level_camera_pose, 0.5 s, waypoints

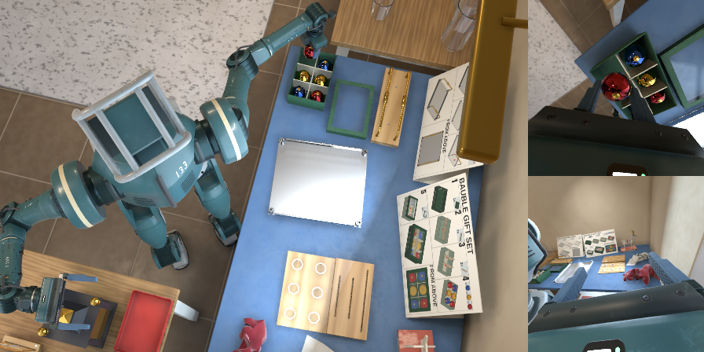R -463 1396 122, 100 7 -5, -4 -6 -100, 110. L 166 1663 1047, 1 100 1, 48 1 -88, 51. Base. Camera 1802, 0 95 32, 100 0 0
R384849281600507495496494400110 L541916512501600501548501412051 B500500500

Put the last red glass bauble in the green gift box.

L539918515501600501550501413048
